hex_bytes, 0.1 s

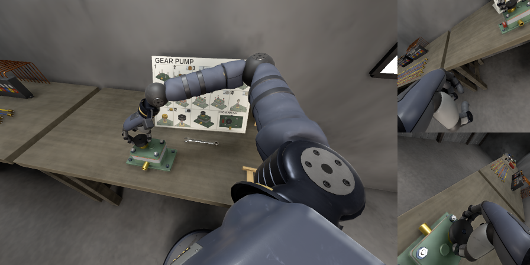R -234 433 352, -2 100 1, -100 -2 -8, 47, tips 14 15 124, 23 76 125, 6 77 124, -10 43 56, -22 42 51. L -532 320 -84, 0 100 0, 20 0 -98, 9, tips 18 -30 107, 18 -64 108, 6 -43 74, -10 -40 66, -22 -39 60. Base. Head -42 48. Camera 1420, 0 74 67, 100 0 0

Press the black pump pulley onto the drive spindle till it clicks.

8018027AF800800800AAE800800800800800800800800800800800800800800800800800800800800800E7D800800800800800800800800800800800800800800800800800800800800
